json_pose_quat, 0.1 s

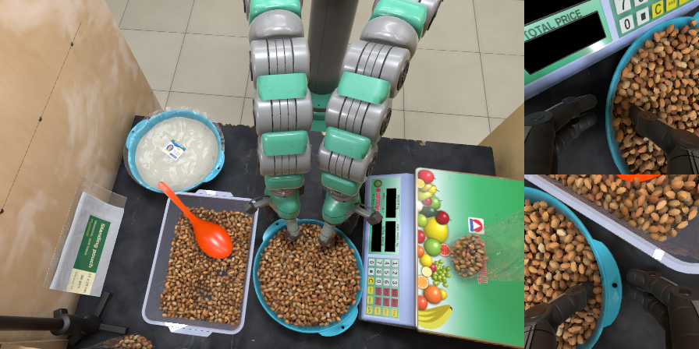R 905 -82 39, 27 3 -96, -79 -57 -24, 35, tips 0 -26 145, 12 25 147, -12 25 147. L 909 40 41, 33 9 -94, 81 -54 23, 34, tips 0 26 145, 12 -25 146, -12 -25 146. Camera 1116 -62 832, -38 -10 -92, -14 99 -4
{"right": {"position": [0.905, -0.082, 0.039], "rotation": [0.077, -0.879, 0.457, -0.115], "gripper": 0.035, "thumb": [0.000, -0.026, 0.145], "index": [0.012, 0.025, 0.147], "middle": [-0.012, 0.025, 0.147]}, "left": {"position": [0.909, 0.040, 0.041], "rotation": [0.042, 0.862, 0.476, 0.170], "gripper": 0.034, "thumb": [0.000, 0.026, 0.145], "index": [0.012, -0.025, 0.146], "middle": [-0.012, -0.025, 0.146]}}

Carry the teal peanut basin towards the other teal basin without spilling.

{"right": {"gripper": 0.026, "thumb": [0.000, -0.021, 0.145], "index": [0.012, 0.020, 0.147], "middle": [-0.012, 0.020, 0.147]}, "left": {"position": [0.908, 0.041, 0.040], "rotation": [0.041, 0.862, 0.476, 0.169], "gripper": 0.026, "thumb": [0.000, 0.021, 0.145], "index": [0.012, -0.020, 0.146], "middle": [-0.012, -0.020, 0.146]}}
